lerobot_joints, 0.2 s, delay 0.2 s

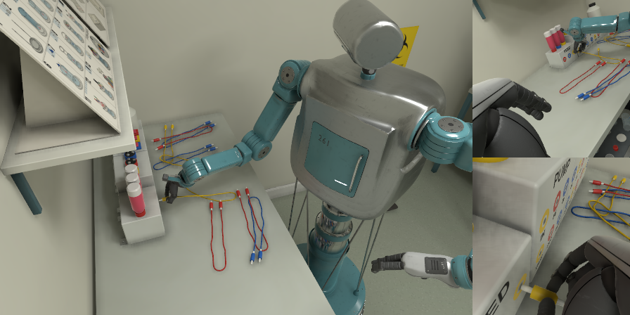R joints 21 12 -1 86 -22 -91 122, 504 -418 47, 50 -3 -87, -40 -89 -20, 2, tips 18 34 106, 19 58 108, 6 46 62. L joints 85 104 -95 122 133 -53 -48, 292 327 250, -18 -34 -92, -64 75 -15, 96, tips 15 12 123, 21 -106 124, 4 -106 125. Torso joints 372. Base. Camera 884 410 978, -51 -58 -64, -75 66 0
{"right_j1.pos": 21.0, "right_j2.pos": 12.3, "right_j3.pos": -0.8, "right_j4.pos": 86.1, "right_j5.pos": -22.0, "right_j6.pos": -91.2, "right_j7.pos": 122.1, "right_grip.pos": 2, "right_thumb_x.pos": 18.2, "right_thumb_y.pos": 34.3, "right_thumb_z.pos": 106.1, "right_index_x.pos": 19.4, "right_index_y.pos": 57.5, "right_index_z.pos": 108.2, "right_middle_x.pos": 6.2, "right_middle_y.pos": 45.6, "right_middle_z.pos": 62.3, "left_j1.pos": 85.3, "left_j2.pos": 103.5, "left_j3.pos": -95.2, "left_j4.pos": 121.8, "left_j5.pos": 133.3, "left_j6.pos": -53.3, "left_j7.pos": -47.5, "left_grip.pos": 100, "left_thumb_x.pos": 15.2, "left_thumb_y.pos": 12.0, "left_thumb_z.pos": 123.1, "left_index_x.pos": 21.2, "left_index_y.pos": -105.7, "left_index_z.pos": 124.2, "left_middle_x.pos": 4.1, "left_middle_y.pos": -106.2, "left_middle_z.pos": 125.3, "t1.pos": 372.2, "forward.pos": 0.0, "left.pos": 0.0, "turn_left.pos": 0.0}

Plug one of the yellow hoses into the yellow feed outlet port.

{"right_j1.pos": 22.7, "right_j2.pos": 12.3, "right_j3.pos": -0.8, "right_j4.pos": 83.7, "right_j5.pos": -22.0, "right_j6.pos": -90.5, "right_j7.pos": 122.1, "right_grip.pos": 0, "right_thumb_x.pos": 19.0, "right_thumb_y.pos": 43.5, "right_thumb_z.pos": 101.2, "right_index_x.pos": 20.6, "right_index_y.pos": 48.4, "right_index_z.pos": 102.4, "right_middle_x.pos": 6.2, "right_middle_y.pos": 45.6, "right_middle_z.pos": 62.4, "left_j1.pos": 85.3, "left_j2.pos": 103.4, "left_j3.pos": -95.2, "left_j4.pos": 121.8, "left_j5.pos": 133.3, "left_j6.pos": -53.3, "left_j7.pos": -47.5, "left_grip.pos": 100, "left_thumb_x.pos": 15.2, "left_thumb_y.pos": 12.0, "left_thumb_z.pos": 123.1, "left_index_x.pos": 21.2, "left_index_y.pos": -105.7, "left_index_z.pos": 124.2, "left_middle_x.pos": 4.1, "left_middle_y.pos": -106.2, "left_middle_z.pos": 125.3, "t1.pos": 372.2, "forward.pos": -0.2, "left.pos": 0.1, "turn_left.pos": 0.0}
